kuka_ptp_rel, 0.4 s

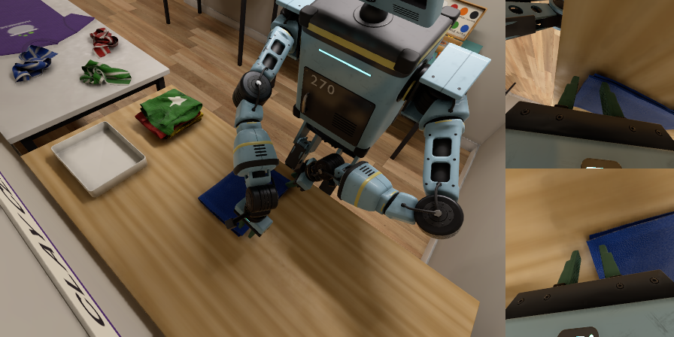R joints 93 -13 -117 43 -87 69 -121, 528 45 32, 5 -11 -99, 0 -99 11, 34. L joints 79 35 -111 125 44 -46 -153, 258 24 32, -1 -51 -86, 96 22 -14, 38. Torso joints 483. Base. Camera 857 271 844, -51 -37 -78, -68 73 10

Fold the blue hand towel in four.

R: PTP_REL {A1 4.42, A2 5.06, A3 2.64, A4 9.54, A5 2.08, A6 0.85, A7 9.74}
L: PTP_REL {A1 2.49, A2 -1.89, A3 3.51, A4 5.10, A5 3.90, A6 -13.40, A7 12.36}
